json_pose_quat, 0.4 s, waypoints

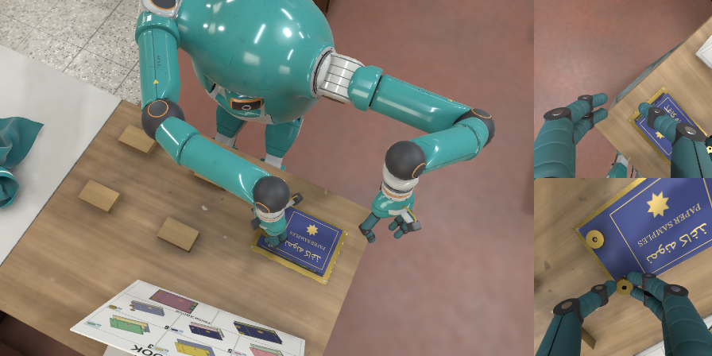R 441 223 62, -1 1 -100, 52 86 1, 15, tips 0 -17 145, 12 14 146, -12 17 147. L 368 467 156, 24 18 -95, 68 -73 4, 41, tips 0 30 145, 12 -29 147, -12 -28 146. Base. Camera 778 312 1127, -40 -13 -91, -40 91 5
{"right": {"position": [0.441, 0.223, 0.062], "rotation": [0.008, -0.269, -0.963, -0.005], "gripper": 0.015, "thumb": [0.000, -0.017, 0.145], "index": [0.012, 0.014, 0.146], "middle": [-0.012, 0.017, 0.147]}, "left": {"position": [0.368, 0.467, 0.156], "rotation": [0.039, -0.918, -0.366, -0.148], "gripper": 0.041, "thumb": [0.000, 0.030, 0.145], "index": [0.012, -0.029, 0.147], "middle": [-0.012, -0.028, 0.146]}, "base": [0.000, 0.000, 0.000]}

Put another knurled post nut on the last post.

{"right": {"position": [0.440, 0.222, 0.057], "gripper": 0.001, "thumb": [0.000, -0.006, 0.141], "index": [0.012, 0.008, 0.144], "middle": [-0.012, 0.006, 0.143]}, "left": {"position": [0.368, 0.467, 0.155]}}
